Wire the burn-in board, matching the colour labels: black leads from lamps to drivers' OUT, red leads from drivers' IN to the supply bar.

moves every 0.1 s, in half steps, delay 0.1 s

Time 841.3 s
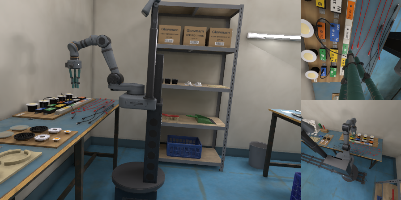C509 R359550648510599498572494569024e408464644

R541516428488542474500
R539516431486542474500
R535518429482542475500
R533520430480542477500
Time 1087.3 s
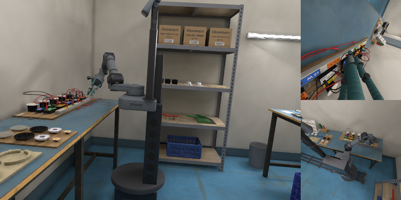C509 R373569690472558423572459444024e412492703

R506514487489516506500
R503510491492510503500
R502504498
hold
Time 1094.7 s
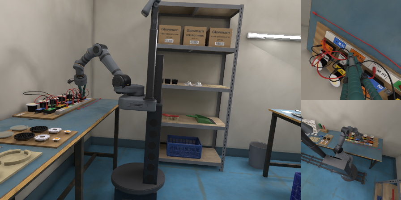C509 R355575696493586551591526467010e405480637

R503510506
R503510506
R501510504
R500514500500500500500
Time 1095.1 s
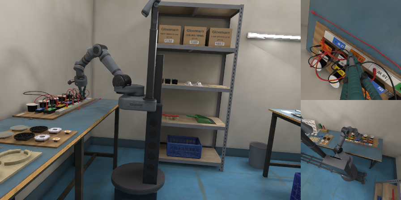C509 R356576696493586551590527467010e405481638

hold
hold
hold
R500522502
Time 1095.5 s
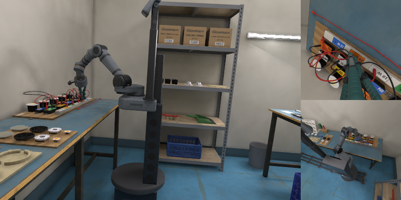C509 R356577696492586551590528467010e405481637

R503534504
R503534504
R503530504
R500518502
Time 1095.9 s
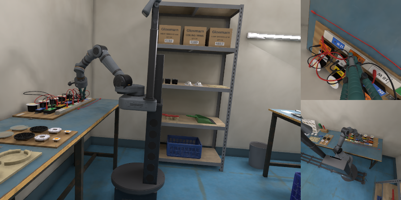C509 R356578696491585553590529468010e405482637

R500504502
R500502502
hold
R500502502
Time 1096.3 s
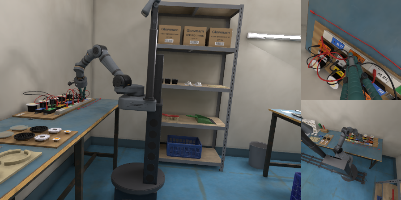C509 R356578696492586551591527467010e405482638

hold
R500502502498500500514
hold
hold
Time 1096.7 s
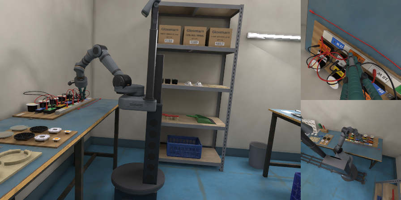C509 R356578696492586550590527467014e405481638

hold
hold
hold
R500494498
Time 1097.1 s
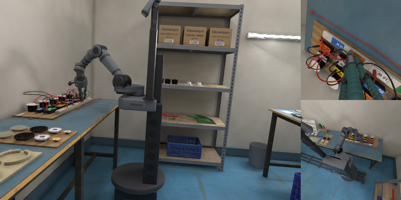C509 R356578697492586550590527467024e405481638

R502476488496500499500
R506452477488502498500
R515426467475506496500
R520410460461508494500
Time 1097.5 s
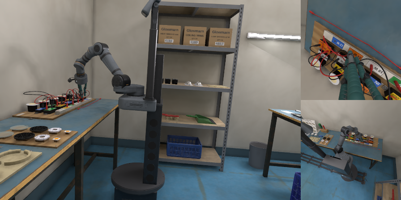C509 R357571693494589545590524464024e407478637

R521420458453508496500
R521438458447508497500
R521458456447508497500
R520474452447508497500
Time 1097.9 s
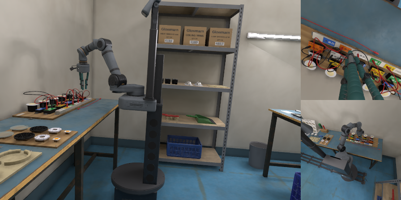C509 R362554683498600507588505452024e411469646

R521490446445508499500
R519504444445510499500
R519518442445510499500
R517528442445510501500
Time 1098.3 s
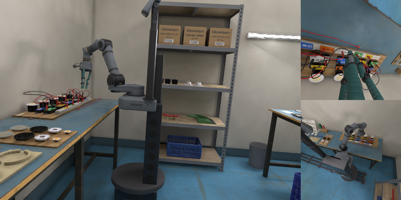C509 R366553672498596473585487449024e411469653

R513536445448510503500
R512540447448510504500e483536559
R508546452448510504500e480550564
R507548454450508504500e477554569
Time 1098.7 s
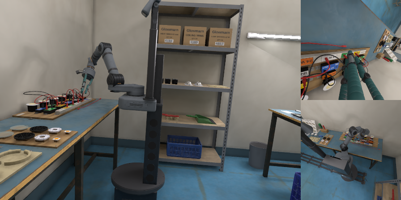C509 R369563659492574434582467452024e407477669

R506542461458508505500
R505534469464508506500
R504526477474506504500
R504518485484504503500
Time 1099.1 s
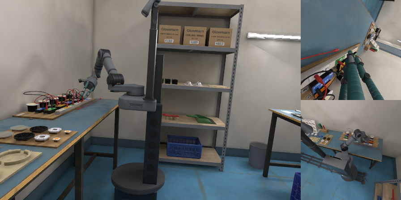C509 R370570652485553416581458459024e403488681

R501510494
R502502498498500500500
hold
hold
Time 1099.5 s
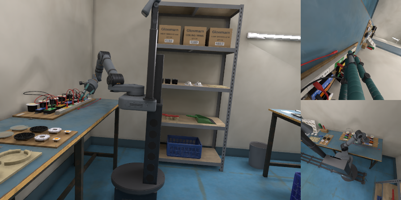C509 R370571651484549415581457460024e403490683

R492524501502496500500
R484550503502494500500
R480560503500496500500
R483558505500496500500
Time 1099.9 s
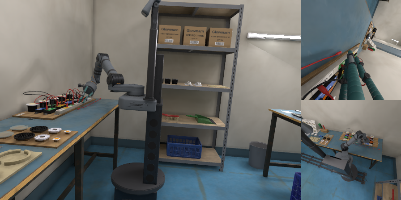C509 R367580651487550414582457462024e398497686

R490548502
R494538501
R498526500
R500518500
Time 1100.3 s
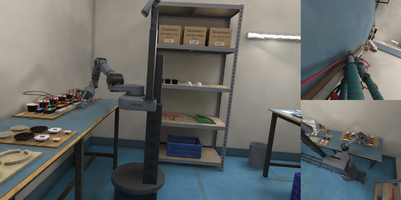C509 R365589651488550414582456464024e395504689

hold
R500508500
hold
hold
R500508500502500500490
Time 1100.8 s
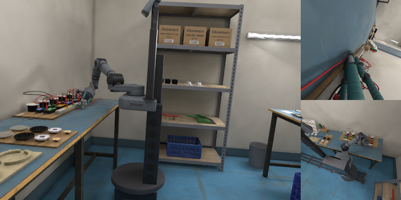C509 R366589651488549414582456464024e395504689

R500508500502500500490
R500508500502500500490
R500504500502500500482
hold
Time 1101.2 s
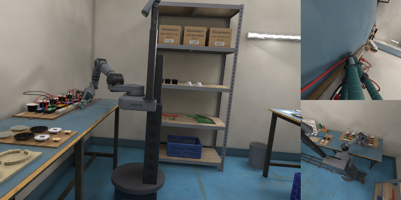C509 R365590652488550414582456463011e395504689

hold
hold
hold
hold
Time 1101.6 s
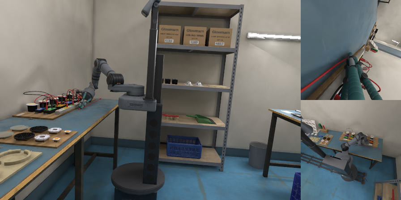C509 R365590652488550414582457463010e395504689

hold
R513482490502498500500
R525462482506494499500
R536452474510492500500
R540454469510490498500
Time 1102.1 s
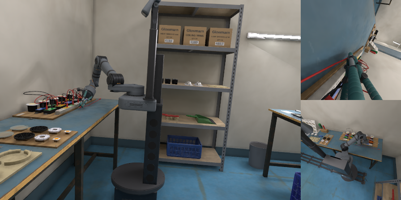C509 R370583648490554417583459463010e399495683

R534466472506490499500
R525478480504492497500
R513490492
hold
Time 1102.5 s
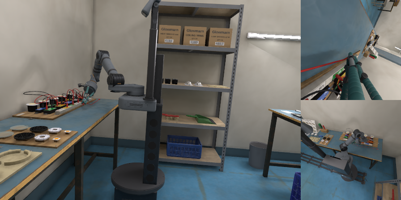C509 R376578644495558419584459466010e402488676

R500500500
hold
hold
hold
R520492485502496502500
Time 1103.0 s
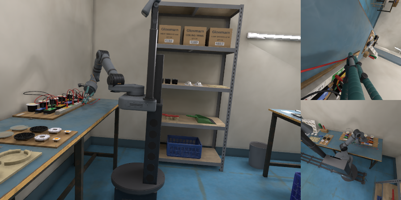C509 R376578644495557418585459466010e402488676

R545482466504492501500
R570470448508486499500
R587462435510482498500e551444419
R592456432512478500500
